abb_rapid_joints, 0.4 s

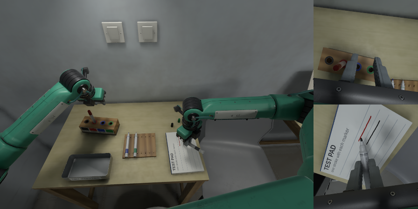R joints 72 53 -94 124 -105 85 44, 422 -222 831, -9 -4 -99, 48 -88 -1, 13. L joints 54 33 -50 104 -133 93 39, 657 161 936, 42 -10 -90, -23 -97 0, 30. Torso joints 625. Base. Head -11 46. Camera 134 -16 1417, 68 -14 -72, -20 -98 0
T_ROB_R: MoveAbsJ [71.7,52.7,-93.7,124.2,-105.3,85.4,44.0], vmax, fine, tool0;
T_ROB_R: g_MoveTo 13.1;
T_ROB_L: MoveAbsJ [53.9,33.1,-50.2,104.5,-133.3,92.8,38.5], vmax, fine, tool0;
T_ROB_L: g_MoveTo 29.5;
Set_torso [624.5];
Set_base [0.0,0.0,0.0];
Set_head [-11.5,45.9];

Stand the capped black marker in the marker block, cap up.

T_ROB_R: MoveAbsJ [71.3,57.0,-92.1,129.4,-108.7,78.9,37.6], vmax, fine, tool0;
T_ROB_R: g_MoveTo 0.0;
T_ROB_L: MoveAbsJ [53.3,27.7,-53.4,104.7,-135.0,92.9,37.8], vmax, fine, tool0;
Set_base [-0.1,-0.1,0.0];
